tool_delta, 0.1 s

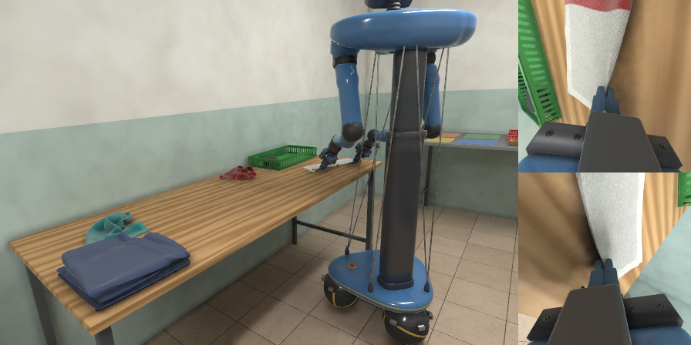R 611 478 1995, -29 79 54, -37 -61 70, 5. L 367 479 1864, -29 79 54, 38 61 -70, 4. Base. Camera 505, -1 26 97, 100 5 0

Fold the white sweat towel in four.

R499499501500500500502 L501500500501500500497 B500500500
